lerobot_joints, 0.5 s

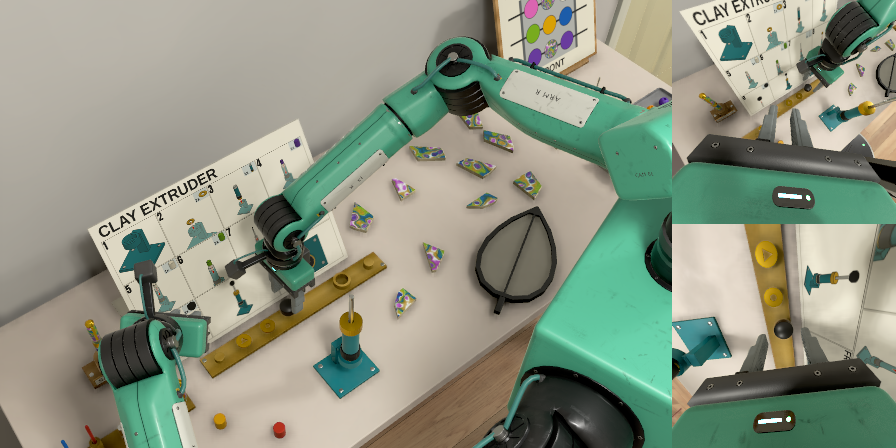R joints 84 8 -116 75 -89 62 -8, 612 10 839, 0 1 -100, 97 -24 0, 50. L joints 36 48 -25 109 -99 75 -24, 609 238 1057, 34 -62 -71, -87 -49 1, 20. Torso joints 706. Base. Camera 64 618 2044, 37 -51 -78, -81 -58 0
{"right_j1.pos": 84.4, "right_j2.pos": 8.3, "right_j3.pos": -115.9, "right_j4.pos": 75.5, "right_j5.pos": -89.0, "right_j6.pos": 62.3, "right_j7.pos": -7.7, "right_grip.pos": 45, "left_j1.pos": 36.2, "left_j2.pos": 47.9, "left_j3.pos": -25.3, "left_j4.pos": 108.7, "left_j5.pos": -99.0, "left_j6.pos": 75.2, "left_j7.pos": -24.0, "left_grip.pos": 18, "t1.pos": 705.6, "forward.pos": 0.0, "left.pos": 0.0, "turn_left.pos": 0.0}

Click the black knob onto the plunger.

{"right_j1.pos": 81.6, "right_j2.pos": 7.1, "right_j3.pos": -117.0, "right_j4.pos": 72.6, "right_j5.pos": -90.7, "right_j6.pos": 60.6, "right_j7.pos": -8.1, "right_grip.pos": 45, "left_j1.pos": 36.2, "left_j2.pos": 47.9, "left_j3.pos": -25.3, "left_j4.pos": 108.7, "left_j5.pos": -99.0, "left_j6.pos": 75.2, "left_j7.pos": -24.0, "left_grip.pos": 18, "t1.pos": 705.6, "forward.pos": 0.1, "left.pos": -0.1, "turn_left.pos": 0.0}
